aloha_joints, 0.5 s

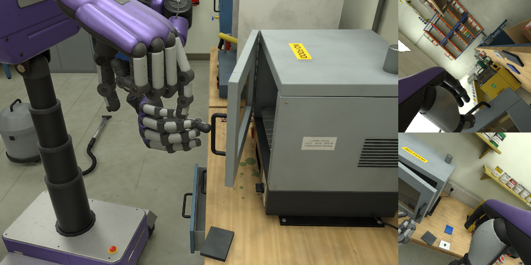R joints -17 123 24 108 98 -51 37, 735 -548 465, 0 0 -100, 100 0 0, 79, tips 27 10 218, 26 154 219, 11 76 130, -17 70 116, -37 68 104. L joints 80 -1 -115 90 -44 -56 33, 774 -316 261, 96 -22 17, 22 97 -2, 39, tips 26 -49 217, 36 -115 219, 7 -115 219, -22 -115 213, -48 -119 191. Torso joints 591. Camera 988 -1104 772, -22 82 -53, 97 25 -1
[1.394, -0.015, -2.015, 1.574, -0.759, -0.979, 0.571, 0.23, 0.026, -0.049, 0.217, 0.036, -0.115, 0.219, 0.007, -0.115, 0.219, -0.022, -0.115, 0.213, -0.048, -0.119, 0.191, -0.295, 2.142, 0.413, 1.893, 1.717, -0.885, 0.653, 0.47, 0.027, 0.010, 0.218, 0.026, 0.154, 0.219, 0.011, 0.076, 0.130, -0.017, 0.070, 0.116, -0.037, 0.068, 0.104, 0.591]

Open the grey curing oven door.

[1.337, -0.017, -1.929, 1.430, -0.858, -0.794, 0.605, 0.23, 0.027, -0.049, 0.217, 0.036, -0.115, 0.219, 0.007, -0.115, 0.219, -0.022, -0.115, 0.213, -0.048, -0.119, 0.191, -0.298, 2.144, 0.414, 1.890, 1.722, -0.887, 0.649, 0.47, 0.027, 0.010, 0.218, 0.026, 0.154, 0.219, 0.011, 0.076, 0.131, -0.017, 0.070, 0.116, -0.037, 0.069, 0.104, 0.591]
